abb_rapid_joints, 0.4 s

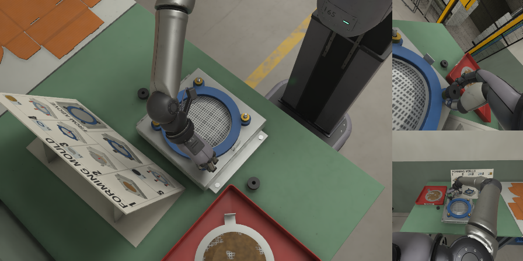R joints 99 28 57 71 -32 -50 -76, 550 -40 97, 0 0 -100, 0 100 0, 26, tips 12 19 104, 20 58 105, 5 57 105, -8 36 47. Torso joints 805. Base. Camera 768 176 991, -27 -29 -92, -68 74 -3
MoveAbsJ [99.3,28.4,56.6,70.5,-31.8,-50.1,-76.3], vmax, fine, tool0;
g_MoveTo 26.4;
Set_thumb [12.2,18.7,104.3];
Set_index [20.0,57.9,105.5];
Set_middle [4.8,57.4,105.0];
Set_ring [-8.4,36.5,46.9];
Set_torso [805.2];
Set_base [0.0,0.0,0.0];

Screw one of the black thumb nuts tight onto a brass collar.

MoveAbsJ [100.0,28.0,56.0,73.5,-32.1,-47.8,-74.5], vmax, fine, tool0;
g_MoveTo 37.0;
Set_thumb [12.6,12.0,104.4];
Set_index [20.0,65.8,105.5];
Set_middle [4.9,64.9,105.2];
Set_ring [-8.4,36.0,48.0];
Set_base [0.0,0.2,0.0];
